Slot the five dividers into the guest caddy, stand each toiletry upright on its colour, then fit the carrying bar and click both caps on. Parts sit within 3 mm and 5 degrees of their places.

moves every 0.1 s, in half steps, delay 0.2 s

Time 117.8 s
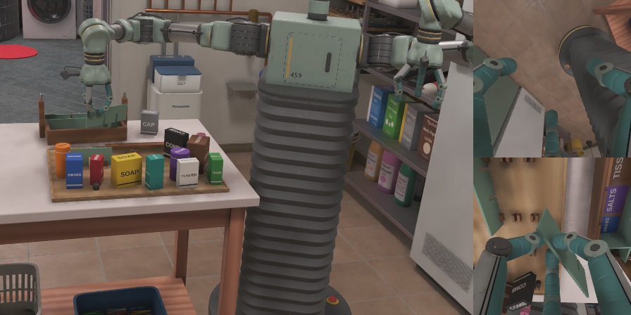C522 R401659724502600499515501599010t500485646i507504645m486508646e429605790 L628611659500600500402500478092t500553646i547473647m454473647e689578684

R505486541504456497500
R501486541504456497500
R498486542502454496500e509488521
R494486542502454496500e509490521
R491486543500456496500
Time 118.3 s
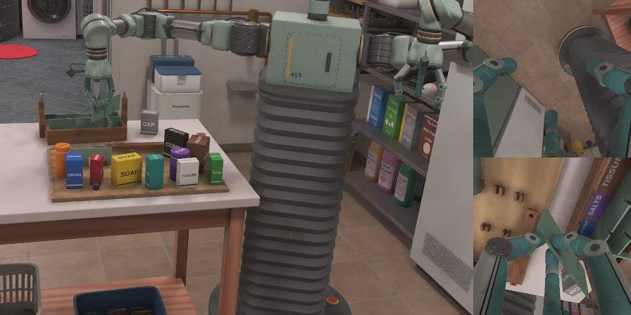C522 R402656733504600502480499598010t500485646i507504645m486508646e431602795 L628611659500600500402500478092t500553646i547473647m454473647e689578684

R489486542500456496500
R487486543501456494500
R487486543501456494500
R485486542500456496500
R485486542498456495500
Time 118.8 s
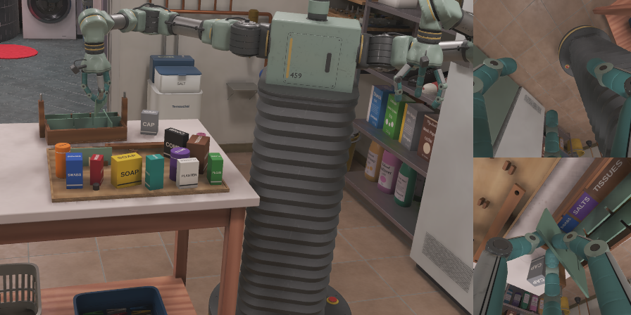C522 R399654743507600504448500586010t500485646i507504645m486508646e433598799 L628611659500600500402500478092t500553646i547473647m454473647e689578684

R484490544498456495500e506486510
R487504538498460495500
R489524533500466496500
R494538520
R499542511501490498500
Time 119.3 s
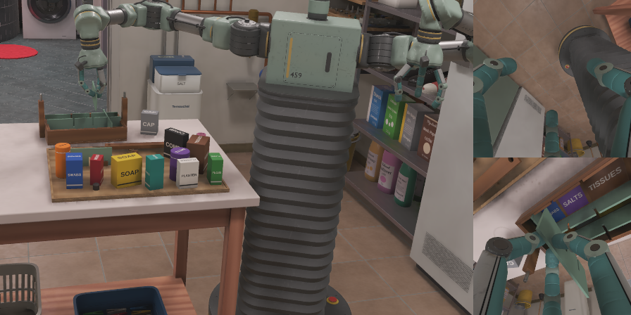C522 R395654751510599506424504565010t500485646i507504645m486508646e435595802 L628611659500600500402500478092t500553646i547473647m454473647e689578684

R503530504
hold
hold
hold
R501504503
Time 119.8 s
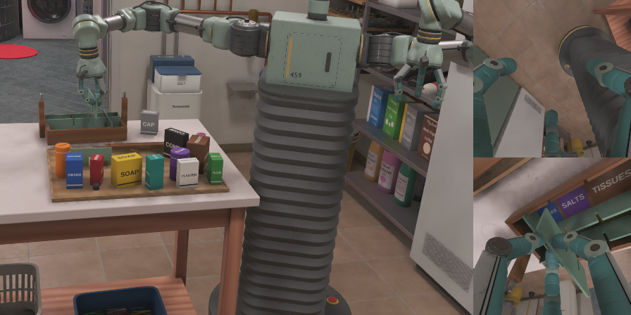C522 R395661752510599506421504562010t500485646i507504645m486508646e435597802 L628611659500600500402500478092t500553646i547473647m454473647e689578684

R499512502498500499500
R499520502
R500522500
R502522501e498518499
R502522501
R504522502
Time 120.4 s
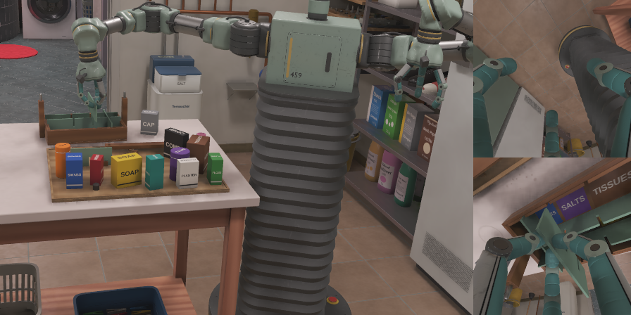C522 R394665752511599506421505562010t500485646i507504645m486508646e434598801 L628611659500600500402500478092t500553646i547473647m454473647e689578684

R502520501
R504514502
hold
hold
hold
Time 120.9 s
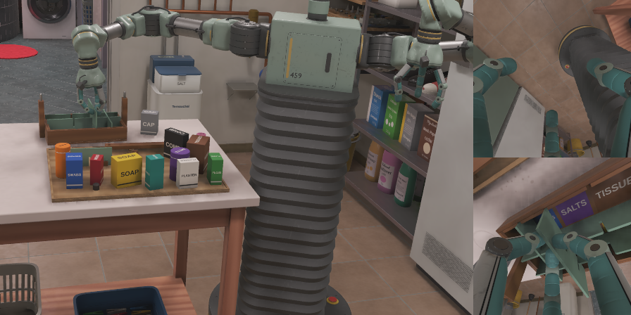C522 R394670752511599506421505562010t500485646i507504645m486508646e434601801 L628611659500600500402500478092t500553646i547473647m454473647e689578684

R502506501
R502516501
R502530501
R501536503
R501538503
